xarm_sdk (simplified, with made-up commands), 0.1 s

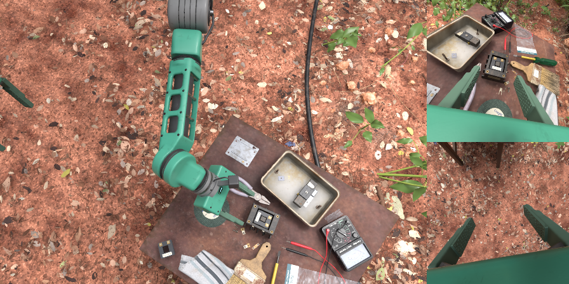R 215 -240 295, 24 14 -96, 82 -55 12, 104. L 521 218 98, 51 58 -64, 77 -64 3, 71. Base. Camera 597 112 943, -31 9 -95, 29 96 0
right.set_servo_cartesian([214.9, -240.4, 295.3, 172.8, -14.2, 57.9])
right.set_gripper_position(850)
left.set_servo_cartesian([521.4, 218.5, 98.1, 177.6, -50.5, 52.1])
left.set_gripper_position(580)
base.move(0.0, 0.0, 0.0)

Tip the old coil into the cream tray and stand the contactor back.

right.set_servo_cartesian([214.8, -240.2, 295.2, 172.8, -14.2, 57.9])
left.set_servo_cartesian([522.1, 218.2, 84.9, 180.0, -51.5, 48.2])
base.move(0.0, 0.1, 0.0)
